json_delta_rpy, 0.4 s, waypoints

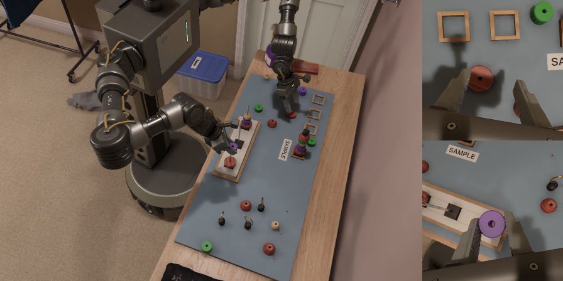R 514 -223 212, 39 36 -85, 68 -73 0, 32. L 594 177 98, 40 -4 -92, -10 -100 0, 58. Camera 825 -878 1236, -31 51 -81, 86 52 0

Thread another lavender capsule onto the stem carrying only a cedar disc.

{"right": {"position": {"x": -38.0, "y": 9.5, "z": 2.5}, "rotation": {"roll": -0.2, "pitch": 0.6, "yaw": 2.6}, "grip": 0.25}, "left": {"position": {"x": -0.3, "y": 17.4, "z": -24.7}, "rotation": {"roll": -0.1, "pitch": -1.3, "yaw": 0.4}}}
